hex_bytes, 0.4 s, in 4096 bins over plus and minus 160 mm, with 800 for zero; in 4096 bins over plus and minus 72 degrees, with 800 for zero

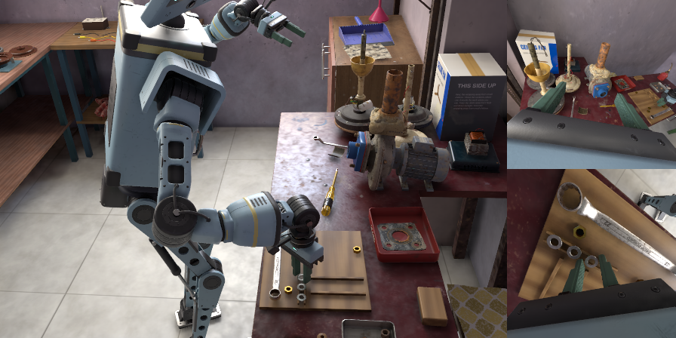R 71 982 972, -1 100 0, -64 -1 77, 28. L 109 593 1706, 79 39 -48, -52 0 -85, 90. Base. Camera 1773, -3 55 83, 100 6 0

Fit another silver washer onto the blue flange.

8008007FE800800800BF88008008008008008002E8800800800
